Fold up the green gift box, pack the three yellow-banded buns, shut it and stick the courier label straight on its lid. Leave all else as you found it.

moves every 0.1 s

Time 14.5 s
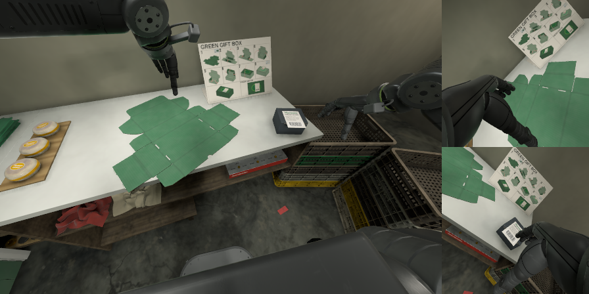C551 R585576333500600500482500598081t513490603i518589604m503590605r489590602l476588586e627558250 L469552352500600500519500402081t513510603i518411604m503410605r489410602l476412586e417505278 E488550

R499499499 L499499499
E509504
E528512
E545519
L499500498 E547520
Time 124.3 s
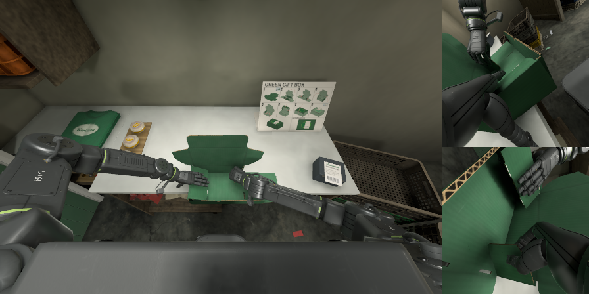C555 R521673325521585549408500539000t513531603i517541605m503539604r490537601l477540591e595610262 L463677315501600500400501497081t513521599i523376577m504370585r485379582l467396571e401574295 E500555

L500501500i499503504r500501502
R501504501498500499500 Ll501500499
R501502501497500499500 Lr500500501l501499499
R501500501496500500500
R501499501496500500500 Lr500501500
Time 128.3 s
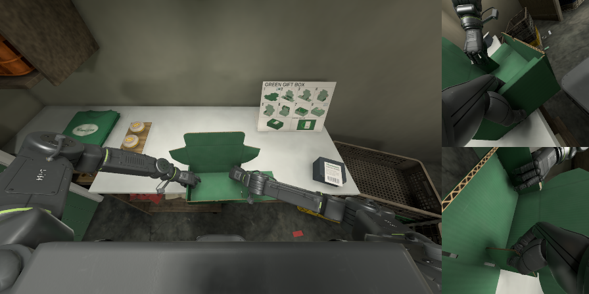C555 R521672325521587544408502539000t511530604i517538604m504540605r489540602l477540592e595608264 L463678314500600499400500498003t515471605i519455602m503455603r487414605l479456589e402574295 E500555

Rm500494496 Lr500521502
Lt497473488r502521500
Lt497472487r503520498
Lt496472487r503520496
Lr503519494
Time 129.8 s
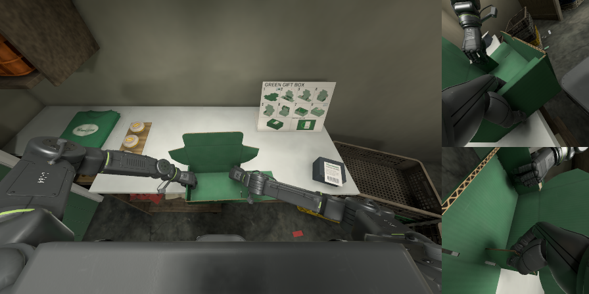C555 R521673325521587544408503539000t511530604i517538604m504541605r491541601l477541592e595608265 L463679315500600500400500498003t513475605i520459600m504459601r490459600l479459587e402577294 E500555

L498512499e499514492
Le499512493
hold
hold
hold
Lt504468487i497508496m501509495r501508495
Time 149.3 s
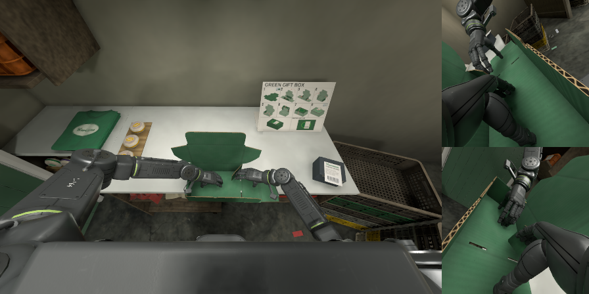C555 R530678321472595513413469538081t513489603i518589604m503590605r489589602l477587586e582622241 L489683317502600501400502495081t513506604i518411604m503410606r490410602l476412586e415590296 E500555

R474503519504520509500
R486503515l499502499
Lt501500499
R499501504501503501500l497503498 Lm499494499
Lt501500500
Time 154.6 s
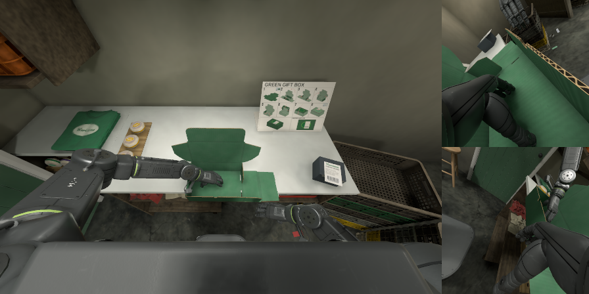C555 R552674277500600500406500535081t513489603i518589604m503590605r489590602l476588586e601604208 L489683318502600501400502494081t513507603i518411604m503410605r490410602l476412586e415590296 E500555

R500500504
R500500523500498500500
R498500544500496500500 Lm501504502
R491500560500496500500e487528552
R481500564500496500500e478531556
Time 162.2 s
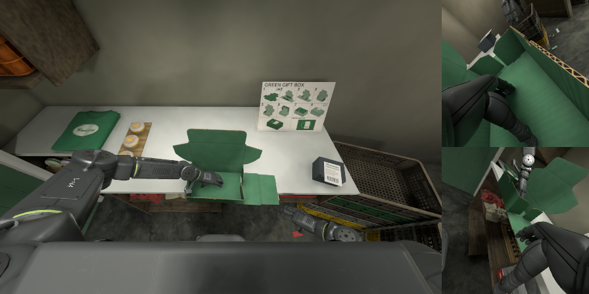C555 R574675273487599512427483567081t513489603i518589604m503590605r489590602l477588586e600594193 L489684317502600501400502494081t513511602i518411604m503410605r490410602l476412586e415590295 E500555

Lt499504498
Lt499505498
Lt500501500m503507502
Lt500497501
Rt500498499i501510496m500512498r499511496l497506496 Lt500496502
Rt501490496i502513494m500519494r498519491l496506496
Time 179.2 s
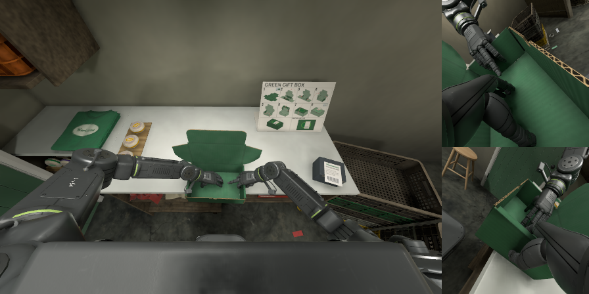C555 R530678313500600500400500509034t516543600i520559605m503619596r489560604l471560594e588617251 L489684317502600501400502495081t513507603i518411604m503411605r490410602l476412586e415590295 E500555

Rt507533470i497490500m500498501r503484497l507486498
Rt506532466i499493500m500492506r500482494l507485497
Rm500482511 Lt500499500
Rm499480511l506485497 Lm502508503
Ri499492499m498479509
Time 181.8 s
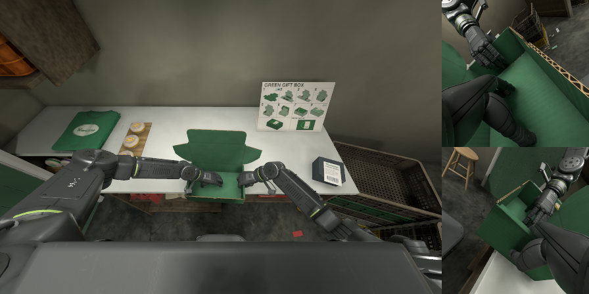C555 R530679315499600501400499508003t516542599i518558606m504558615r488557603l473557593e587618253 L489684318502600502400502494081t514506603i518411604m502411605r490410602l476412586e415591296 E500555

hold
Rt506533468
R501515501 Lm504506502
hold
Rt505533468
hold
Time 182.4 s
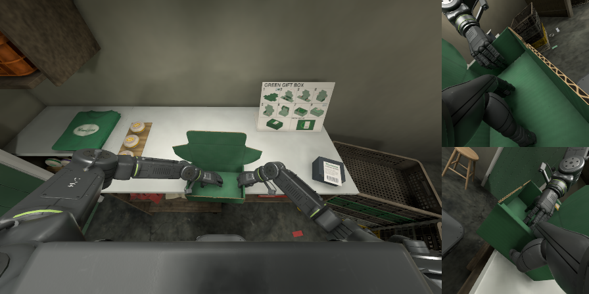C555 R530679315499600502400499507003t516542598i518558606m504558615r489557603l472557593e587618253 L489684318502600502400502494081t514506603i518411604m502410605r490410602l476412586e415591297 E500555

Lt500500501m505506502
hold
hold
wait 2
Lt500501499m505506501
hold
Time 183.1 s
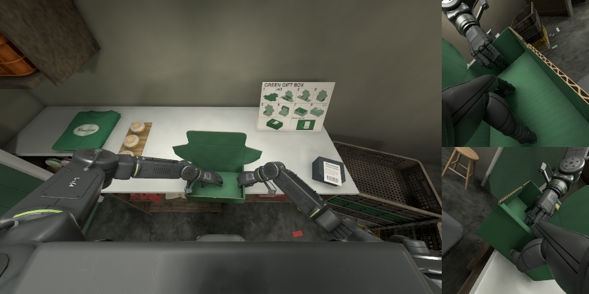C555 R530679315499600502400499507003t516542598i518558606m504558615r489557603l472557593e587618253 L489684318501600502400502494081t514505604i518411604m503411605r490410602l476412586e416590297 E500555

hold
Lt499500500m505506502
hold
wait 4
Rt502520487i500496500m500494499r500495499l502496500 Lm504506503
Rt500502499i500499500m500499500r500499500l500499500 Lt499500500
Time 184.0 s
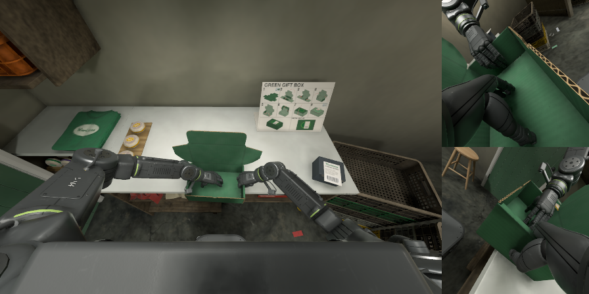C555 R530679315499600502400499507004t516542598i518558606m504558615r488557603l472557593e587618253 L489684318501600502400501494081t514506604i518411604m504410605r490410602l476412586e416590297 E500555

Rt500499500i500501500m500501500r500501500l500501500
Rt500499500i500502500m501501500r500501500l500501500
Rt500500499i500503500m501503500r500502500l500502500
Rt500500499i500503499r500503500l500502500
Rt498488503i500506499m500499495r501507500l502504499 Lt498500500
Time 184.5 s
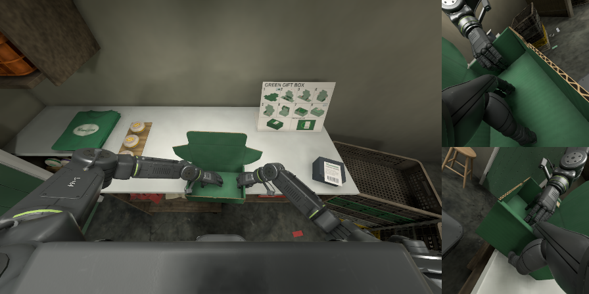C555 R530680314500600502401500510011t515537599i518561606m505561615r488561603l472560593e587618252 L489683318502600501400502494081t514505604i518411604m504410605r490410602l476412586e416590296 E500555

Rt498478504i500510499m499506493r501508500l503508499
Rt498470504i500514499m499512493r501514499l504514498 Lm503507502
Rt499475503i500515500m499515496r501513500l503518497
Rt499482501i500514500m499515497r500515500l505520493 Lm502507502
Rt500486501i500512500m500512499r500514500l505517492 Lt497500500
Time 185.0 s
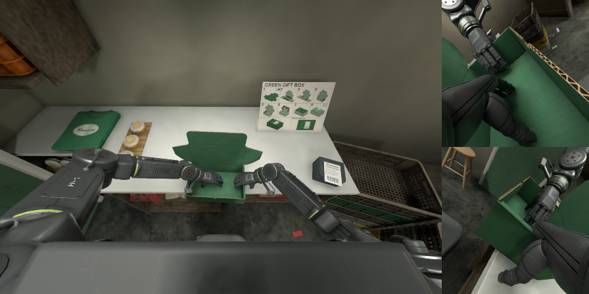C555 R530680314500600502401499511061t513504605i518581606m504574606r490578603l477581589e587618252 L489683318502600501400502494081t514505604i518411604m504410605r490410602l476412586e416590296 E500555

Rt500489499m500515499l504514491
Rt500490498m500512499l503509493
R503509499i500502499m500507499r500503500l503506494
R503511499l503504495
R503513499t500498500l503503496
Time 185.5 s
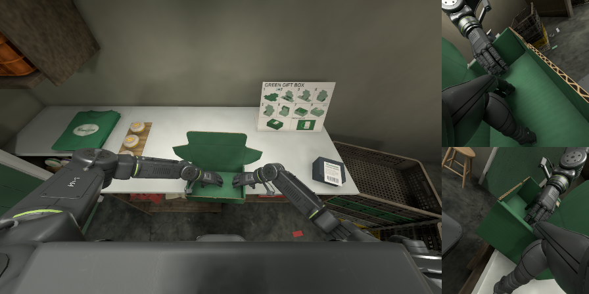C555 R530681315499600502401499511081t513490603i518588604m504589605r490590603l478594581e587618252 L489684318502600501400502494081t514505604i518411604m504410605r490410602l476412586e416590296 E500555

R503513499l503503497
Rl502502498
Rl502500500 Lm502508501
R504512499i500499501l500497503
Rl499496503
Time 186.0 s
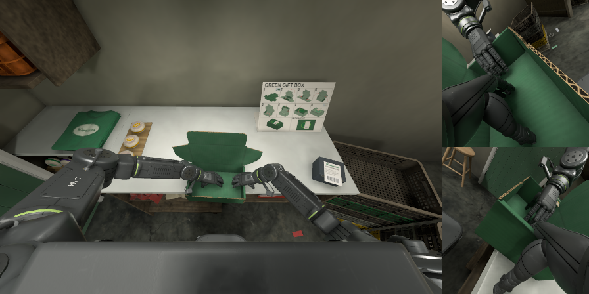C555 R530681315500600503401499511081t513489603i518589604m504589605r490590603l478593582e587618252 L489684318501600501400501494081t513506604i518411604m503410605r490410602l476412586e416590297 E500555

Ri499500500
Rl499496503 Lm502508502
Ri500501500
Rl500498501 Lt497500499m502508503
hold
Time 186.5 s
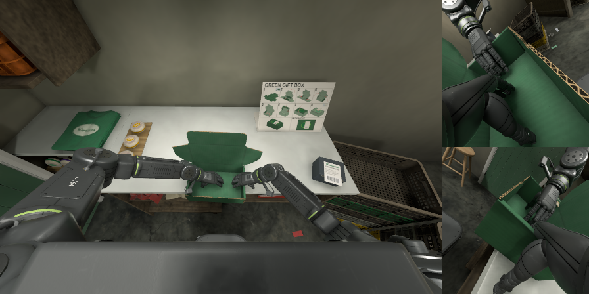C555 R530681315500600503401499511081t513490603i518589604m504589605r490590603l476587586e587618252 L489684318501600501400501494081t513506604i518411604m503410605r490410602l476412586e416590297 E500555

hold
hold
Lt499500500
hold
Lm502509502
Lt500501500
hold
hold
Lt501500500
Lm503509503
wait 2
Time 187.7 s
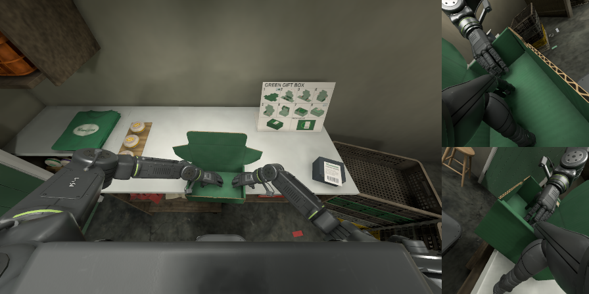C555 R530681315500600503401499511081t513490603i518589604m504589605r490590603l477585587e587618251 L489684318502600502400502494081t512506603i518411604m503410605r490410602l476412586e416590296 E500555

hold
Lm502510502
Lt501500500
hold
hold
hold
Lt502500500
hold
hold
hold
hold
Lm502510502
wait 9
Lm502511502
hold
hold
Lm502511503
hold
hold
hold
hold
hold
Lm502511502
Lt500500501
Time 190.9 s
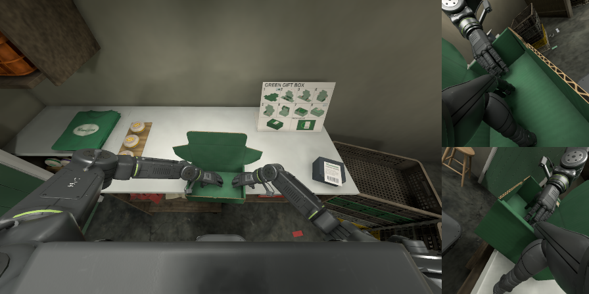C555 R530681315500600503401499511081t513490603i518589604m504589605r490590603l477585587e587618251 L489684318502600502400502495081t514507603i518411604m503410605r490410602l476412586e416590296 E500555

hold
hold
hold
hold
Lt499500499
R505506499e497502500
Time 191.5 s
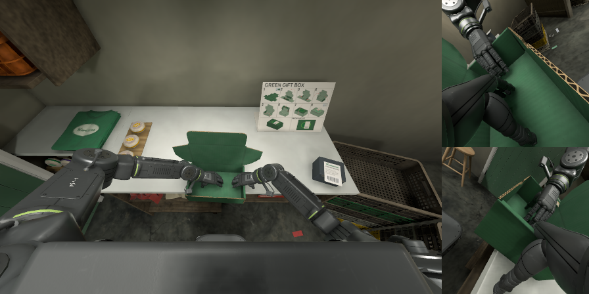C555 R529681315500600503401499511081t513490603i518589604m504589605r490590603l477585587e587619252 L489684318502600502400502495081t514507604i518411604m503410605r490410602l476412586e416590296 E500555

R505488499
R504469499
R503451499
R503440498
R508439494e531479506
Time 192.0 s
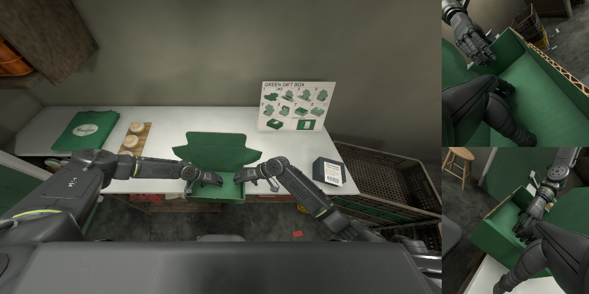C555 R530669314500600501401500511081t513490603i518589604m504589605r490590603l477585587e590616250 L489683317502600501400502495081t513507603i518411604m504412605r490410602l476412586e415590295 E500555

R516446493499502500500e540471507 L497508500
R527463497499508500500e541469501 L497508511m501509503
R534479502499515500500e534473492 L497508523499499503500
R539489507499520500500 L497508532499498503500t499500501
R540494510499523500500 L497508538t499503501
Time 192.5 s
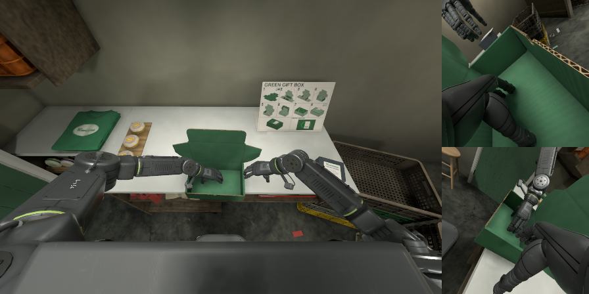C555 R540654314500600501403500524081t513490603i518589604m504589605r490590603l477585587e604606250 L489683323502600501400502495081t513507603i519411604m509412605r490410602l476412586e416592295 E500555

R541496511500524500500 L498508539499497503500t500503500m495508502
R541496511500524500500 L498508540t500503500m494507503
R541496511500524500500 L498507540499497504500m493507502
R541496511500524500500 L497507540500497504500t500502499m493506502
R540496511500524500500 L497507540t500501500m493506502
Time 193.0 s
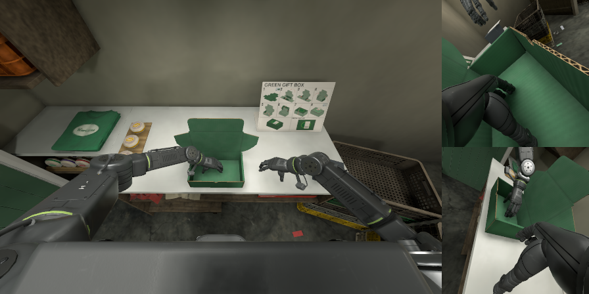C555 R557652318500600500416500554081t513490603i518589604m504589605r490590603l477585587e611600242 L489684337502600500400502493081t513510603i518411604m507412605r490410602l476412586e424596296 E500555

R537497510500522500500 L497507536500497503500m493506502
R525498507500515499500 L497507525m494505502
R513499504 Lt500499500m494505502
Lm493505502
Lm493504502
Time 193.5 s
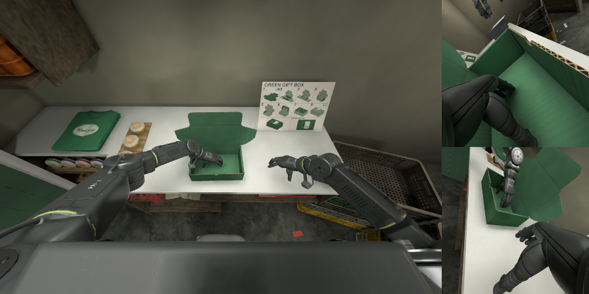C555 R566651320500600500428500569081t513490603i518589604m504589605r490590603l477585587e614597239 L489684346502600500400502491081t513510603i518411604m503412605r490410602l476412586e432598297 E500555

Lm494504502
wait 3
Lm498504502
hold
hold
L498507500m499504501
hold
hold
Lm499504502
Lm499503502
hold
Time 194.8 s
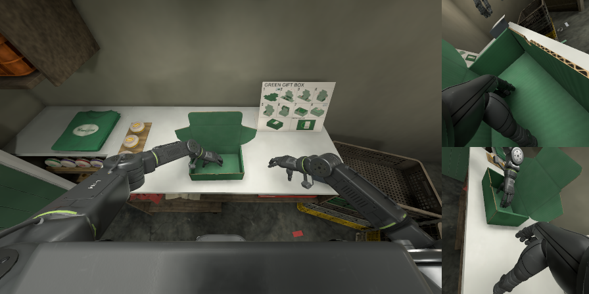C555 R566651320500600500428500569081t513490603i518589604m504589605r490590603l477585587e614597239 L489684346502600501400502491081t513510603i518411604m502411605r490410602l476412586e432598297 E500555

Lm500503502
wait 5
Lt500499499
hold
Lt500498500m500503503
Lt500500501
Lt500501501
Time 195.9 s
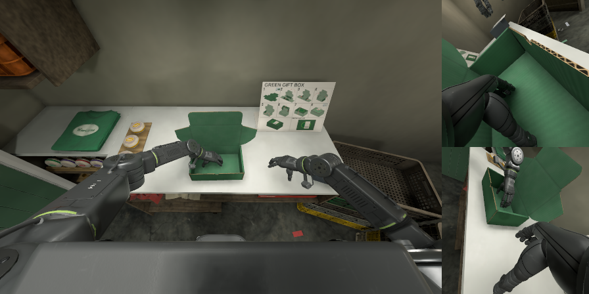C555 R566651320500600500428500569081t513490603i518589604m504589605r490590603l477585587e614597239 L489684347502600501400502490081t513509602i518411604m503411605r490410602l476412586e432598297 E500555

hold
hold
R517486503500502500500 L499484499m499503501e488483510
R535471505500504500500 L498462499e473467515
R549459507500505500500 L499440499m500502500e464453519
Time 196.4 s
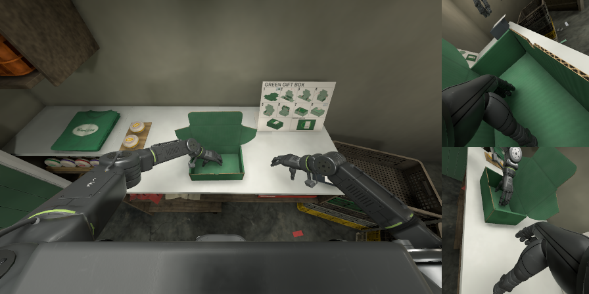C555 R569649320500600500429500570081t513490603i518589604m504589605r490590603l477585587e616594238 L489682346501600501400501490081t513510603i518411604m503412607r490410602l476412586e429594298 E500555

R554454505500505500500e523459494 L496430496m501498499
R555452505500505500500 L487429491
R555451505500505500500 L474434488m500498499
R555452507500505500500 L461440486499498500500m500499499
R556452507500505500500 L452446486499497500500
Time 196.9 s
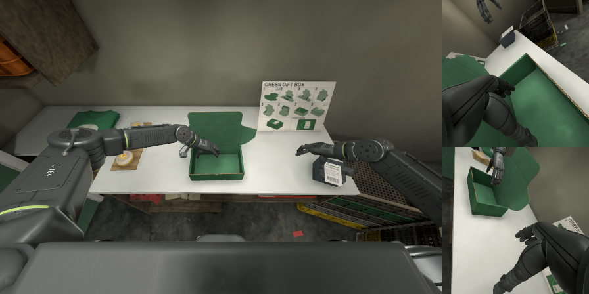C555 R592630322500600500434500576081t513490603i518589604m504589605r490590603l477585587e624578234 L483654344499600501401499490081t513510603i518411604m503411606r490410602l476412586e411575301 E500555

R556452507500506500500 L446450486499495500500e448464474
R556451507500506500500 L442453486499493500500
R556452506500506499500 L439456487499491500500
R554454505500505499500 L437459489499489499500
R539466503 L435463490499486499500
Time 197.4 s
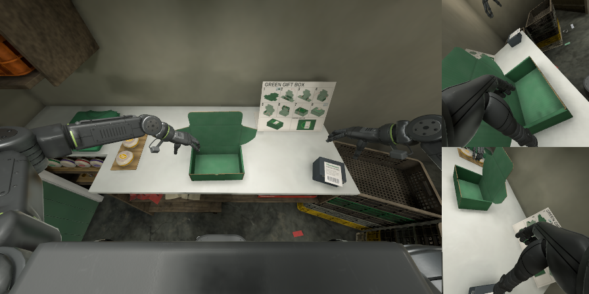C555 R615611325500600500440499580081t513490603i518589604m504589605r490590603l477585587e627571234 L461636340499600501402499480081t513510603i518411604m503410605r490410602l476412586e391563288 E500555

R522480501 L433467492499484499500
L431471493499483500500e468481454
L429474494499481500500
L428479495500480500500
L427483496500479500500
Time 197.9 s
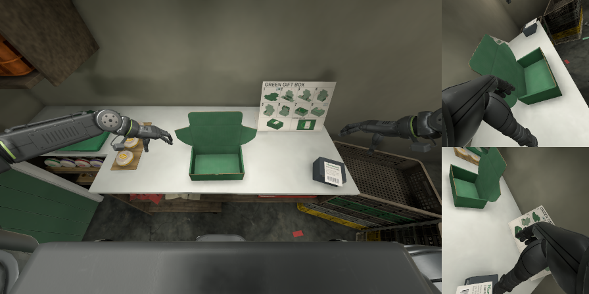C555 R621606326500600500441500581081t513490603i518589604m504589605r490590603l477585587e627568235 L434625338500600500410500457081t513510603i518411604m503410605r490410602l476412586e378556270 E500555

L426488498500478500500
L430492500500478500500
L448496500500483500500
hold
R500500499 L488499499
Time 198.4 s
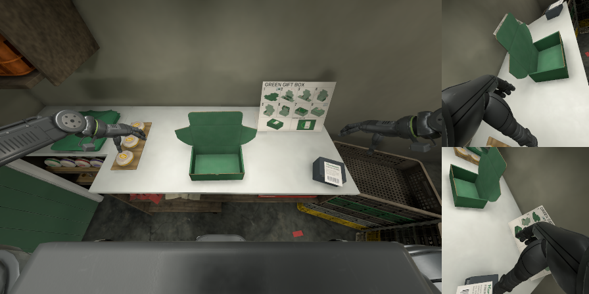C555 R621606326500600500441500581081t513490603i518589604m504589605r490590603l477585587e627568236 L411621339500600500423500436081t513510603i518411604m503410605r490410602l476412586e373555258 E500555

hold
hold
hold
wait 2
L499500498
R500499498 L499499497
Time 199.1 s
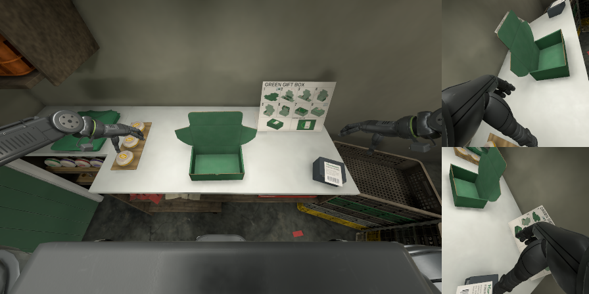C555 R621606326500600500441500581081t513490603i518589604m504589605r490590603l477585587e627568236 L410621339500600500424500435081t513510603i518411604m503410605r490410602l476412586e373555257 E500555

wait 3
R500500498
hold
hold
Lt500501500i500499500
Lt500506498i500493497m500496498r500498499l500499500
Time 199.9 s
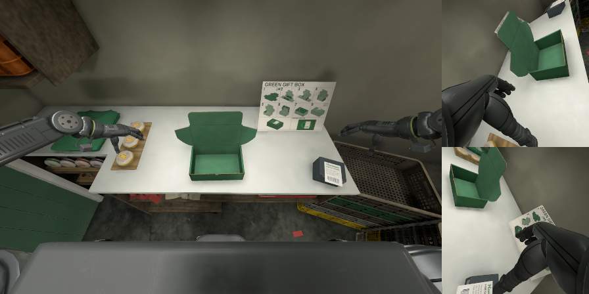C555 R621607326500600500441500581081t513490603i518589604m504589605r490590603l477585587e627569235 L410621338500600500424500435081t513510603i518411604m503410605r490410602l476412586e373555257 E500555

Lt498513493i500486492m500489494r500492496l499496497
Lt499517489i500482488m500484490r500485491l499491493
Lt501515488i500485488m500484489r500484489l498485487
Lm500490492r500490492
Lt500504496i500497495m500494495r500493494
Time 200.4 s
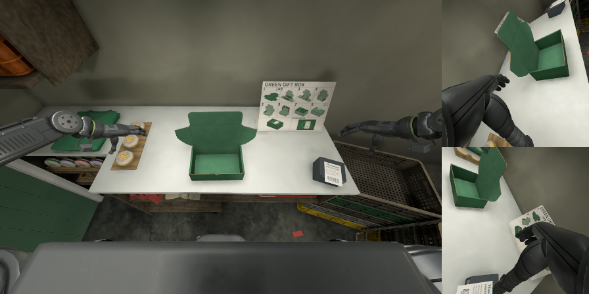C555 R621607326500600500441500581081t513490603i518589604m504589605r490590603l477585587e627569235 L410621338500600500424500435081t513530591i518392592m503392593r490393591l475401577e373555257 E500555

Lt500501498i500498497l500496496
Li500499499r500497498l500497496
Ll499497496 B501503500
Ll499497496 B505513500
B511526499
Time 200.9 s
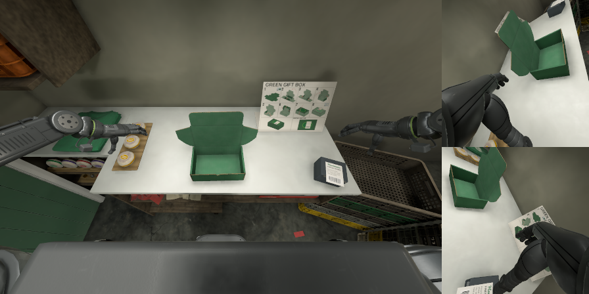C555 R620607326499600500442499581081t513490603i518589604m504589605r490590603l477585587e626569236 L409620339499600500424500435081t513531589i518390590m503389591r490389588l474395570e372555257 E500555

Ll500499499 B516538499
B519547499
B521553499
B522555499
B521553499
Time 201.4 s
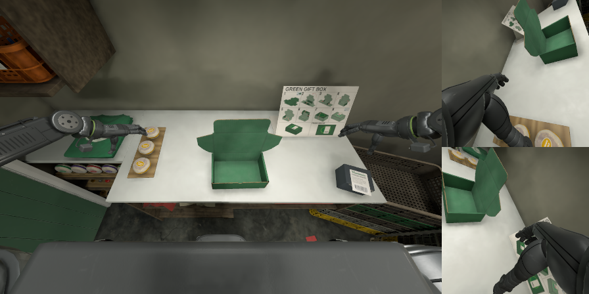C556 R621606326500600500441500581081t513490603i518589604m504589605r490590603l477585587e628569235 L410622338500600500424500435081t513531589i518390590m503389591r490389588l474394569e374555257 E500555

R503500497 B518546499
B514536499
B509524500
B504511500
hold
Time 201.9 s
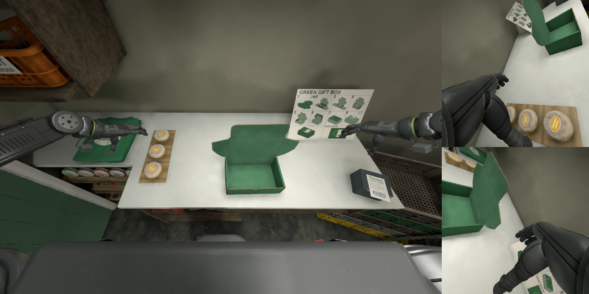C556 R622606325500600500442500581081t513490603i518589604m504589605r490590603l477585587e629569234 L411622338500600500424500435081t513531589i518390590m503389591r490389588l474394569e375554256 E500555

hold
hold
hold
hold
hold
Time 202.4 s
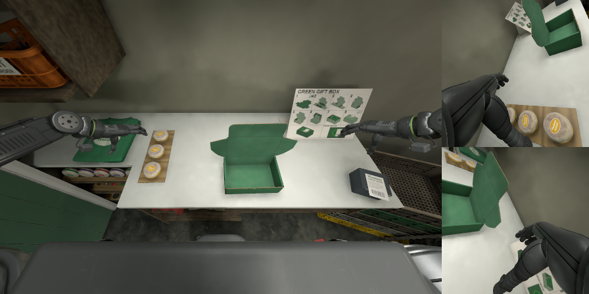C555 R621607326500600500441500581081t513490603i518589604m504589605r490590603l477585587e627569235 L410621338500600500424500435081t513531589i518390590m503389591r490389588l474394569e373555257 E500555

hold
hold
hold
hold
hold
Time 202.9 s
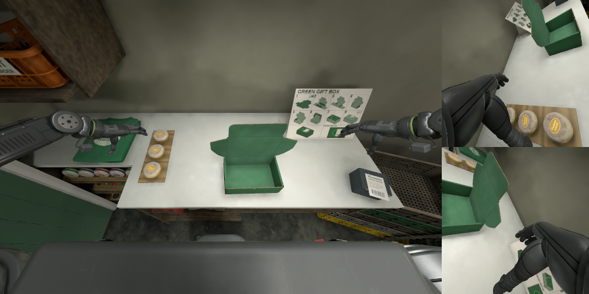C555 R621607326500600500441500581081t513490603i518589604m504589605r490590603l477585587e627569235 L410621338500600500424500435081t513531589i518390590m503389591r490389588l474394569e373555257 E500555

hold
R499500499 L499501499
R500505498e500505500 L500504499e500505501
R500511498e500511500 L500511499e500512501
R500519498e500519500 L500519499e500520501
